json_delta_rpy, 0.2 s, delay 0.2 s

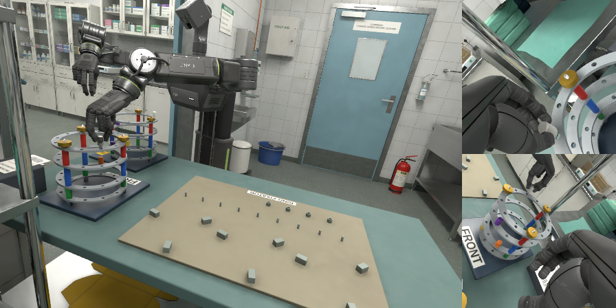R 558 54 259, 0 0 -100, 62 78 0, 30, tips 13 18 105, 20 61 105, 5 61 105, -8 34 55, -18 33 50. L 658 342 197, 5 -1 -100, -98 -17 -5, 6, tips 13 -30 104, 20 -50 106, 5 -47 104, -9 -36 47, -18 -35 43. Base. Camera 925 946 400, -74 -58 -33, -65 75 13

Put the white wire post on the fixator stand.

{"left": {"position": {"x": -0.7, "y": 0.3, "z": -3.4}, "grip": 0.00}}
